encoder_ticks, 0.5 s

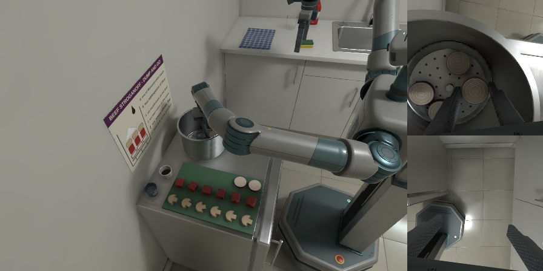R joints -15 131 39 109 -47 93 -140, 450 -355 343, 0 0 -100, 0 -100 0, 128. L joints 106 24 -112 72 -64 84 -22, 695 161 80, -13 -6 -99, -90 -42 15, 53. Torso joints 621. Base. Camera 282 869 939, 38 -57 -73, -88 -48 -9
1877,3537,2497,3285,1514,3101,452,128,3250,2321,778,2867,1323,2999,1794,53,621,0,0,2048

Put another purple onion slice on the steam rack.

1877,3537,2497,3285,1514,3101,452,128,3218,2326,764,2894,1301,2952,1810,51,620,0,0,2048
